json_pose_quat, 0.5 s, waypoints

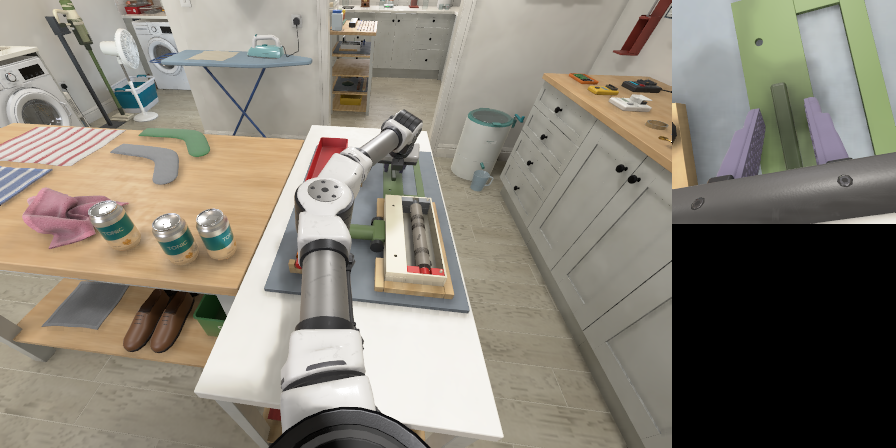R 1044 -83 33, 54 -1 -84, -1 -100 1, 36. Base. Camera 252 10 513, 73 9 -68, 12 -99 0
{"arm": {"position": [1.044, -0.083, 0.033], "rotation": [0.005, 0.960, -0.005, 0.281], "gripper": 0.036}, "base": [0.000, 0.000, 0.000]}

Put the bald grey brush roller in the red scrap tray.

{"arm": {"position": [1.037, -0.085, 0.077], "gripper": 0.040}}
